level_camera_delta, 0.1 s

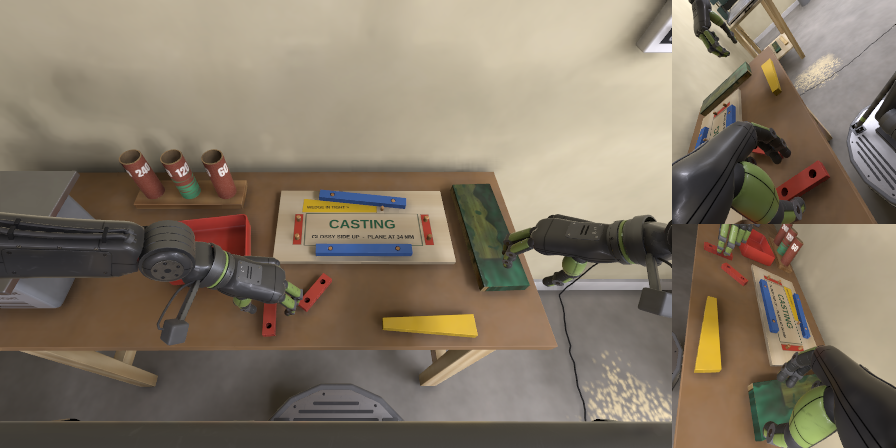R 332 508 249, 0 100 1, -79 -1 61, 50, tips 15 14 125, 24 79 126, 7 79 125, -10 40 66, -21 39 59. L -120 578 207, 0 100 1, -100 0 -5, 50, tips 15 -14 124, 24 -79 125, 6 -79 125, -10 -40 66, -21 -39 60. Base. Head 0 56. Camera 1396, 0 83 56, 100 0 0

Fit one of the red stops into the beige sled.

R500500500500499500500t500500500i500500500m500500500r500500500l501500500 L497508500500498500490t500496500i500505500m500505500r500500500l500500500 B500500500 E500500
